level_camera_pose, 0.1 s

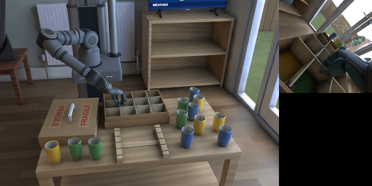R -108 738 1176, 11 99 0, 97 -11 20, 3, tips 13 32 105, 18 48 106, 2 48 105. Base. Camera 1256, 0 49 87, 100 0 0
R473685544511599500597489520003t500500500i500500500m500500500 B500500500

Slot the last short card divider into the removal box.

R471674540510599499599490509025t500486500i499513500m500512500
